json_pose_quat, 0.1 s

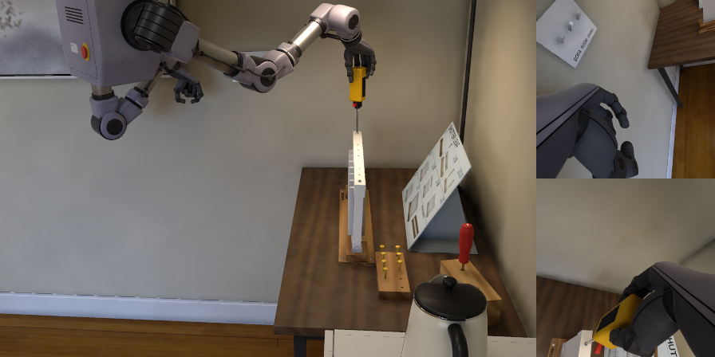R 726 -196 424, 1 -1 -100, 94 35 1, 35, tips 16 22 124, 23 72 125, 5 73 125, -13 74 121, -32 67 109. L 371 285 307, -12 5 -99, -99 0 12, 9, tips 15 -29 108, 22 -63 109, 5 -43 74, -11 -40 66, -27 -37 60. Base. Camera -623 -1579 853, 54 75 -37, 80 -59 -3
{"right": {"position": [0.726, -0.196, 0.424], "rotation": [0.007, 0.570, 0.822, 0.000], "gripper": 0.035, "thumb": [0.016, 0.022, 0.124], "index": [0.023, 0.072, 0.125], "middle": [0.005, 0.073, 0.125], "ring": [-0.013, 0.074, 0.121], "little": [-0.032, 0.067, 0.109]}, "left": {"position": [0.371, 0.285, 0.307], "rotation": [0.026, 0.704, -0.707, -0.061], "gripper": 0.009, "thumb": [0.015, -0.029, 0.108], "index": [0.022, -0.063, 0.109], "middle": [0.005, -0.043, 0.074], "ring": [-0.011, -0.040, 0.066], "little": [-0.027, -0.037, 0.060]}, "base": [0.000, 0.000, 0.000]}

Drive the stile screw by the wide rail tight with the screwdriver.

{"right": {"position": [0.723, -0.196, 0.415], "rotation": [0.002, 0.563, 0.827, 0.001], "gripper": 0.020, "thumb": [0.028, 0.070, 0.101], "index": [0.021, 0.046, 0.117], "middle": [0.004, 0.056, 0.119], "ring": [-0.014, 0.067, 0.119], "little": [-0.033, 0.066, 0.109]}, "left": {"position": [0.370, 0.286, 0.306], "rotation": [0.026, 0.704, -0.707, -0.062], "middle": [0.005, -0.043, 0.073], "ring": [-0.011, -0.040, 0.065], "little": [-0.027, -0.037, 0.059]}}
